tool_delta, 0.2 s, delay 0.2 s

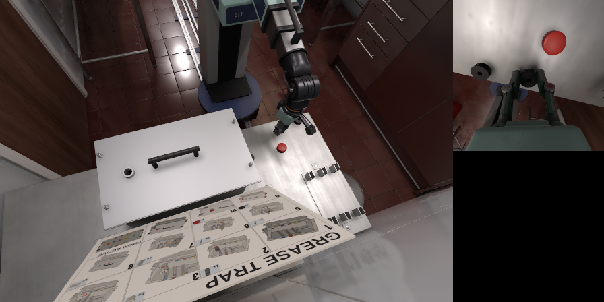R 251 740 439, 0 100 0, -78 0 -62, 32. Camera 767, 5 91 42, 100 -6 0

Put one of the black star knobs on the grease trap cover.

R497544440501500473468
